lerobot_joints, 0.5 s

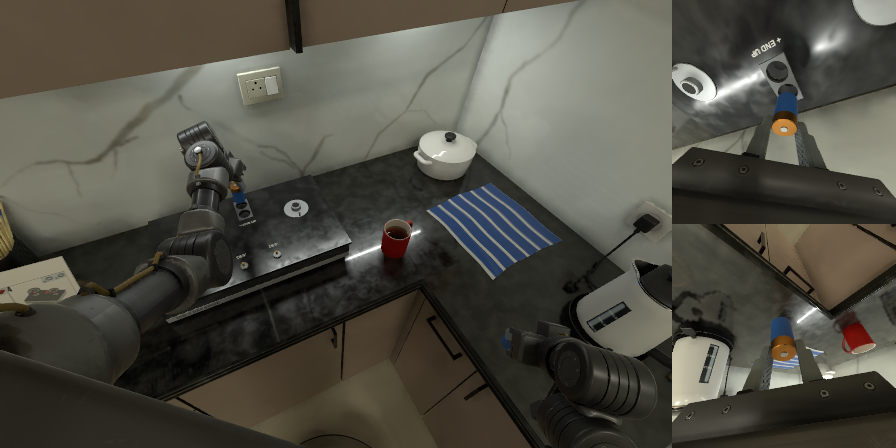R joints -8 5 -4 139 11 -96 -4, 420 -271 189, 56 0 -83, -1 100 0, 32. L joints 45 9 21 59 20 -86 -41, 699 465 168, 34 0 -94, -1 100 0, 32. Torso joints 938. Base. Camera 126 19 770, 63 16 -76, 25 -97 0
{"right_j1.pos": -7.9, "right_j2.pos": 5.3, "right_j3.pos": -4.1, "right_j4.pos": 138.6, "right_j5.pos": 10.6, "right_j6.pos": -96.4, "right_j7.pos": -4.2, "right_grip.pos": 29, "left_j1.pos": 45.2, "left_j2.pos": 8.6, "left_j3.pos": 20.6, "left_j4.pos": 59.5, "left_j5.pos": 19.6, "left_j6.pos": -85.5, "left_j7.pos": -41.3, "left_grip.pos": 29, "t1.pos": 937.7, "forward.pos": 0.0, "left.pos": 0.0, "turn_left.pos": 0.0}

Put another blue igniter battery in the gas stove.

{"right_j1.pos": -8.0, "right_j2.pos": 5.4, "right_j3.pos": -4.2, "right_j4.pos": 138.6, "right_j5.pos": 10.5, "right_j6.pos": -96.4, "right_j7.pos": -4.2, "right_grip.pos": 23, "left_j1.pos": 44.8, "left_j2.pos": 8.2, "left_j3.pos": 21.7, "left_j4.pos": 58.6, "left_j5.pos": 19.1, "left_j6.pos": -84.1, "left_j7.pos": -41.5, "left_grip.pos": 24, "t1.pos": 937.8, "forward.pos": 0.0, "left.pos": 0.0, "turn_left.pos": 0.0}
